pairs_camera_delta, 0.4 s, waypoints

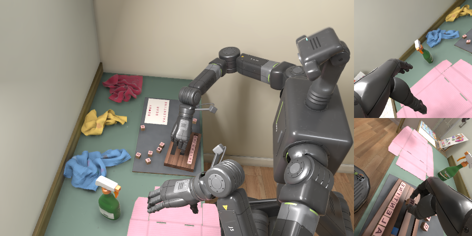R 27 125 1232, -8 71 70, -22 67 -71, 5, tips 15 33 124, 16 61 125, 7 45 63, -10 42 56, -22 42 51. L -7 240 812, -8 71 70, 97 21 -10, 96, tips 15 12 123, 21 -106 124, 4 -106 125, -13 -107 122, -28 -104 102. Base. Camera 1014, 8 -71 -70

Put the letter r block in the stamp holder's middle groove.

R: position x=-1 y=+7 z=+8 rotation rx=+0.0 ry=+0.1 rz=+0.5 grip=-5 thumb thumb_x=+1 thumb_y=+13 thumb_z=-4 index index_x=+1 index_y=-11 index_z=-4 middle middle_x=+0 middle_y=+0 middle_z=+0 ring ring_x=+0 ring_y=+0 ring_z=+0 little little_x=+0 little_y=+0 little_z=+0 | L: position x=+0 y=-1 z=+0 rotation rx=-0.1 ry=+0.0 rz=+0.0 | base forward=+0 left=+1 turn_left=+0.0
